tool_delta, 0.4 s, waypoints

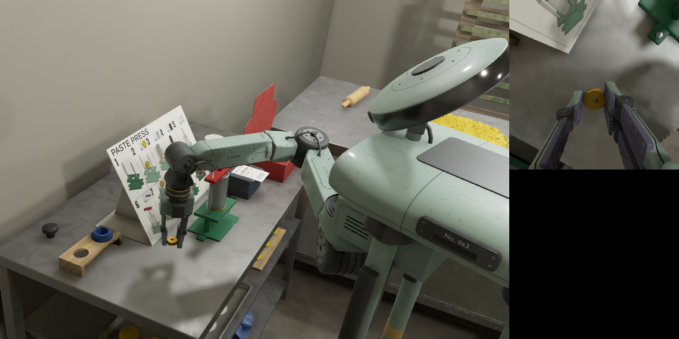R -117 803 1075, -4 100 2, 97 4 25, 27. Base. Camera 1654, 6 46 88, 99 -13 0

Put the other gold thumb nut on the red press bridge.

R529524390514524454495 B500500500
